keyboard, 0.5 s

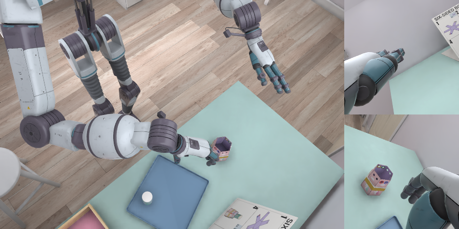R 131 975 335, 1 100 -10, 100 0 6, 94, tips 21 2 154, 30 117 155, 6 117 155. L 390 905 650, 8 95 -29, -59 28 76, 35, tips 72 -128 92, 38 -177 119, 6 -190 126. Base. Camera 1932, 5 88 47, 100 -6 0

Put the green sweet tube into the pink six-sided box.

R> a73 f7 s51 i3 e20 l1 thumb 0 -2 0 index 0 -1 0 middle 0 -1 0 L> d1 r1 w1 i1 e1 l6 x1
